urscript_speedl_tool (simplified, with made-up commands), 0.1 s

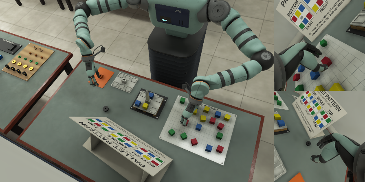R -304 860 662, 15 99 -1, -11 0 -99, 38, tips 13 14 104, 18 65 105, 3 64 105. L 144 962 459, 0 100 0, 53 0 85, 38, tips 12 -14 104, 17 -64 105, 3 -64 105. Base. Camera 1008, -9 83 56, 99 11 0

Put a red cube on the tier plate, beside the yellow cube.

right: speedl(in_tool([0.000, 0.000, 0.000, 0.00, 0.00, 0.00]), a=5)
right: rq_move(134)
right: set_thumb([0.000, 0.000, 0.000])
right: set_index([0.000, 0.000, 0.000])
right: set_middle([0.000, 0.000, 0.000])
left: speedl(in_tool([0.000, 0.000, 0.060, 0.00, 0.00, 0.00]), a=5)
left: rq_move(192)
left: set_thumb([0.000, -0.050, 0.000])
left: set_index([0.000, 0.050, 0.000])
left: set_middle([0.000, 0.060, 0.000])
set_base([0.000, 0.000, 0.00])
